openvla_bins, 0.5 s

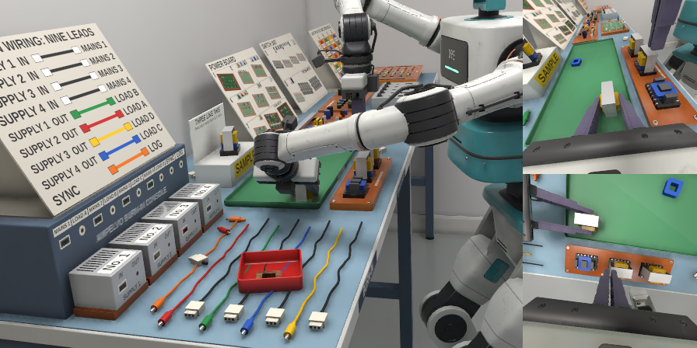R 223 -65 1396, 9 95 29, 31 -31 90, 5. L 95 34 1385, 30 29 91, 95 1 -32, 41. Base. Camera 466, -8 -95 -29

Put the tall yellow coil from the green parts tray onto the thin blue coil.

128 128 128 128 128 128 15 127 112 123 128 128 128 3 128 128 128
